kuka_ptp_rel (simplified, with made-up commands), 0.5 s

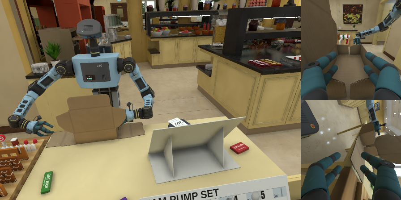R joints -7 58 -9 84 130 -80 -89, 378 -285 812, 7 93 -35, 31 31 90, 46, tips 18 -31 131, 19 31 131, -19 31 131, -19 -31 131. L joints -9 27 4 106 113 -80 7, 391 136 903, 12 -99 -7, -99 -12 -1, 65, tips 19 41 131, 19 -41 131, -19 -41 131, -19 41 132. Torso joints 662. Base. Camera 1369 351 1491, -90 2 -44, 4 100 -3

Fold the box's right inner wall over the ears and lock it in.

R: PTP_REL {A1 3.13, A2 -8.64, A3 -1.69, A4 -11.42, A5 -4.84, A6 -3.27, A7 -21.86}
R: GRIP(46.7)
L: PTP_REL {A1 0.01, A2 -0.01, A3 -0.01, A4 -0.06, A5 0.00, A6 -0.02, A7 -0.05}
L: GRIP(65.2)
